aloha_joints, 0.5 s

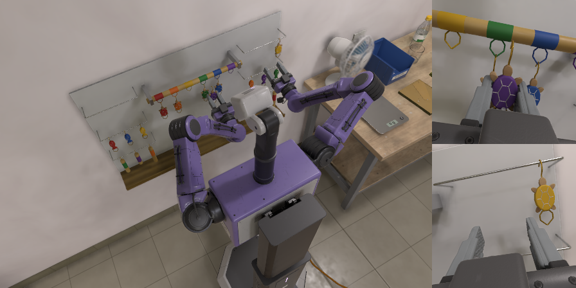R joints 163 58 -13 125 -66 76 -47, 569 -393 428, 97 -1 26, -1 -100 -1, 60. L joints 124 -15 45 99 -15 116 -78, 573 -76 414, 97 -1 26, -1 -100 0, 32. Torso joints 786. Base. Camera -372 308 1445, 55 -21 -81, -47 -88 -9
[2.165, -0.257, 0.791, 1.727, -0.266, 2.022, -1.368, 0.34, 2.842, 1.011, -0.234, 2.180, -1.145, 1.334, -0.816, 0.64, 0.786, 0.000, 0.000, 0.000]

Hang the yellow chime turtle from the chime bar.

[1.994, -0.305, 0.904, 1.536, -0.376, 2.038, -1.549, 0.29, 2.817, 0.777, -0.433, 2.052, -1.244, 1.447, -0.486, 0.64, 0.786, 0.000, 0.000, 0.000]
